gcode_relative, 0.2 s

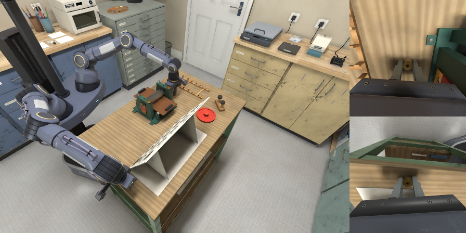R 655 -384 15, 4 21 -98, -98 19 0, 23. L 661 244 15, 0 0 -100, -43 -90 0, 25. Base. Camera 914 -609 777, -18 65 -74, 95 30 4

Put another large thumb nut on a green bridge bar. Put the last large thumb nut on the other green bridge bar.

T1 G91 G1 X-1.0 Y-2.1 Z3.4 A0.0 B0.2 C1.0 S15.5
T2 G91 G1 X0.2 Y0.0 Z4.5 A0.0 B0.1 C1.0 S16.4
